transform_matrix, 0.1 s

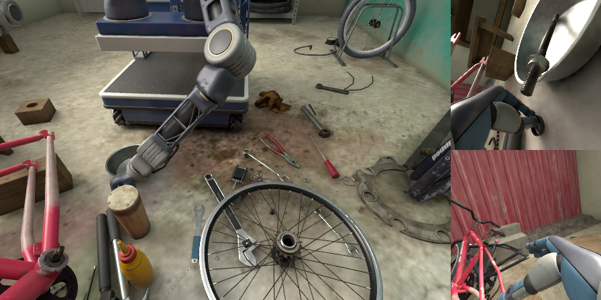R 535 -417 411, 68 61 -41, 71 -69 15, 81, tips 13 -10 103, 18 89 104, 3 90 105, -11 90 102. L 658 -83 14, 29 -10 -95, 6 99 -8, 0, tips 12 -32 105, 14 -42 105, 5 -37 60, -8 -34 53. Camera 1055 269 598, -74 -6 -67, -8 100 -1
right matrix: 0.189 0.711 0.677 0.535 0.390 -0.688 0.613 -0.417 0.901 0.148 -0.407 0.411; gripper: 0.081; thumb: 0.013 -0.010 0.103; index: 0.018 0.089 0.104; middle: 0.003 0.090 0.105; ring: -0.011 0.090 0.102
left matrix: -0.954 0.064 0.293 0.658 0.036 0.994 -0.098 -0.083 -0.298 -0.083 -0.951 0.014; gripper: 0.000; thumb: 0.012 -0.032 0.105; index: 0.014 -0.042 0.105; middle: 0.005 -0.037 0.060; ring: -0.008 -0.034 0.053

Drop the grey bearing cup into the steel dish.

right matrix: 0.189 0.711 0.677 0.535 0.390 -0.687 0.613 -0.417 0.901 0.148 -0.407 0.411
left matrix: -0.954 0.064 0.293 0.658 0.036 0.994 -0.099 -0.083 -0.298 -0.084 -0.951 0.019; thumb: 0.013 -0.038 0.103; index: 0.014 -0.038 0.104; middle: 0.005 -0.037 0.058; ring: -0.008 -0.034 0.051
